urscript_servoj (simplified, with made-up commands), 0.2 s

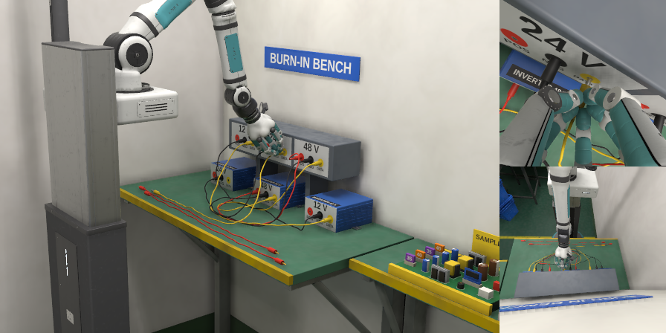R joints 2 43 125 7 -26 106, 605 -32 216, 62 -7 -79, -35 -92 -19, 9, tips 0 -12 147, 12 -4 147, 7 10 147, -7 11 147, -13 -3 147. Torso joints 902. Base. Camera -895 -1759 752, 60 75 -25, 78 -62 1
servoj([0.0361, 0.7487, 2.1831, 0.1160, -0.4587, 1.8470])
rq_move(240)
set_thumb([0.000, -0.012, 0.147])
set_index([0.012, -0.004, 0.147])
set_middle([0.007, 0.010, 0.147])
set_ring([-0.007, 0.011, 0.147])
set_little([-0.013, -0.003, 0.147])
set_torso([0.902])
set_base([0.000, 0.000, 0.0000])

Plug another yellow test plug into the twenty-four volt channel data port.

servoj([0.0360, 0.7617, 2.1512, 0.1232, -0.4593, 1.8381])
rq_move(255)
set_thumb([0.000, -0.011, 0.147])
set_index([0.011, -0.004, 0.147])
set_middle([0.007, 0.009, 0.147])
set_ring([-0.008, 0.001, 0.143])
set_little([0.000, 0.003, 0.139])
